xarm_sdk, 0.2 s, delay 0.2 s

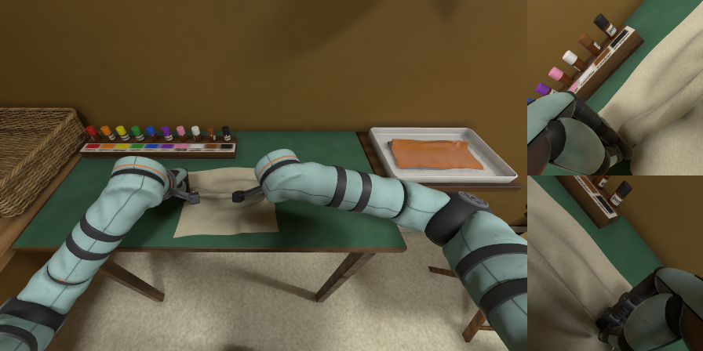R 541 -8 26, 1 0 -100, 100 7 1, 0, tips 10 34 104, 18 39 104, 4 45 104. L 528 196 28, 1 0 -100, -100 -7 -1, 0, tips 8 -42 100, 16 -36 103, 3 -47 105. Base. Head 0 34. Camera 217 1 470, 65 0 -76, 0 -100 0
right.set_servo_cartesian([541.3, -8.4, 26.5, 179.5, -0.1, 94.2])
right.set_gripper_position(0)
right.move_thumb(10.2, 33.9, 103.5)
right.move_index(18.4, 38.6, 104.3)
right.move_middle(3.8, 44.8, 104.4)
left.set_servo_cartesian([527.8, 196.3, 28.0, -179.2, -0.1, -85.7])
left.set_gripper_position(0)
left.move_thumb(8.2, -42.4, 100.3)
left.move_index(15.6, -36.0, 102.9)
left.move_middle(3.1, -47.4, 104.5)
base.move(0.0, 0.0, 0.0)
head.move(0.1, 34.3)

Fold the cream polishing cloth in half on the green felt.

right.set_servo_cartesian([541.5, -8.5, 35.9, 179.6, -0.1, 94.2])
right.move_thumb(15.1, 51.7, 96.1)
right.move_index(15.3, 25.2, 97.9)
right.move_middle(4.0, 40.4, 102.4)
left.set_servo_cartesian([527.8, 196.4, 37.6, -179.3, 0.3, -85.8])
left.move_thumb(14.6, -51.3, 96.2)
left.move_index(16.3, -27.8, 98.9)
left.move_middle(3.6, -42.6, 102.4)
base.move(0.0, 0.1, 0.0)
